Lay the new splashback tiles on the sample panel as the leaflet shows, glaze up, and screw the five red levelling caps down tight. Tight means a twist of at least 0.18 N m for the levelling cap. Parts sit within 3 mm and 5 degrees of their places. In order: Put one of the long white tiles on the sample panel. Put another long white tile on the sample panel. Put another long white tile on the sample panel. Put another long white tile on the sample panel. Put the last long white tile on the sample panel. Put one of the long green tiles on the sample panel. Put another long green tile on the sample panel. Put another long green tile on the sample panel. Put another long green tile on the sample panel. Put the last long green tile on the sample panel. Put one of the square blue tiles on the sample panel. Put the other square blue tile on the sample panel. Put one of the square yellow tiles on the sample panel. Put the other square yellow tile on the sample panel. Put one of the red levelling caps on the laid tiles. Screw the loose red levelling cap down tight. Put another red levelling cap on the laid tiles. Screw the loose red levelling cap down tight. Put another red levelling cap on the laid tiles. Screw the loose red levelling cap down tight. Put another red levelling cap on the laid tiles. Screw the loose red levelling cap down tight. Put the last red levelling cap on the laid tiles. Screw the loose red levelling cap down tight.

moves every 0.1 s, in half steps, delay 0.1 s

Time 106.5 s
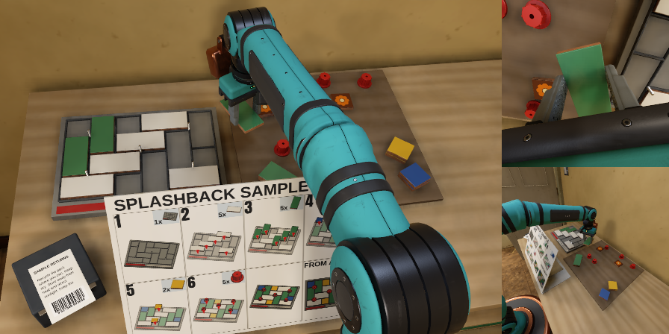C553 R501699432503600502411503454049

R370530494502566501500
R412534495502546501500
R449534496502528501500
R478524497
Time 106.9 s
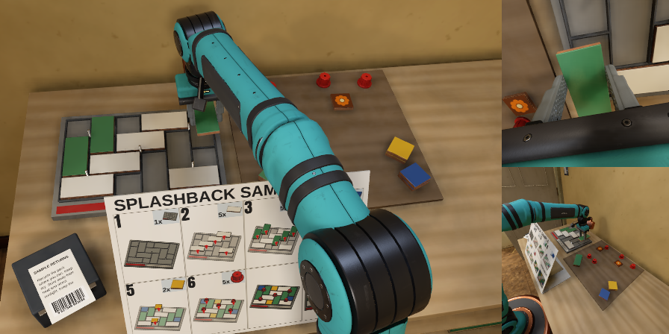C553 R484705432503600502402503483049

hold
hold
hold
hold
hold
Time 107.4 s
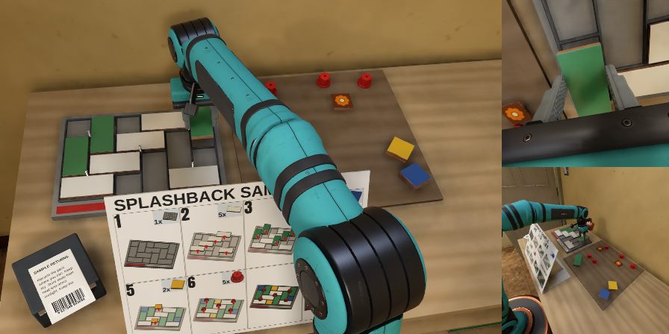C553 R483706432503600502401503485049

hold
R502496500
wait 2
R502506498
R504516499
R504526501
R504530501
R502530500
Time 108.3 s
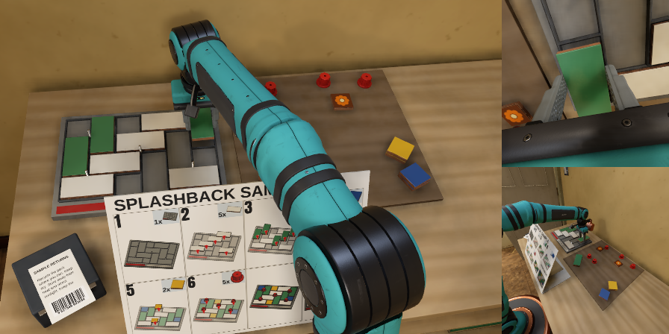C553 R483709432503600502401503485049

R500524498
R501516496
R499508496
R499504496497500504500
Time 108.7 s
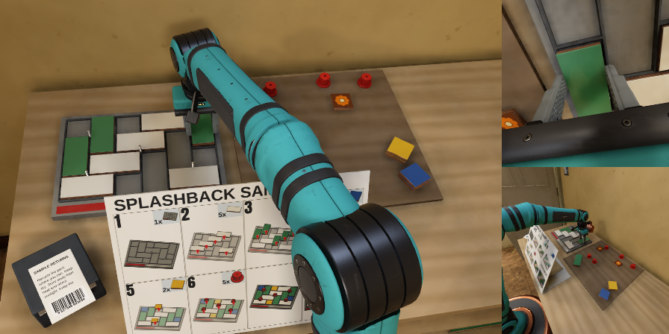C553 R483713432503600502401503485049

R500504498495500505500
hold
R502500498497500504500
hold
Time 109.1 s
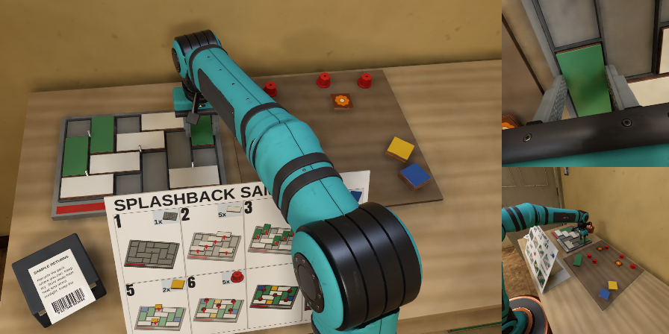C553 R483714432501600500401501485049

hold
hold
R500498498500500500514
R500498498500500500508
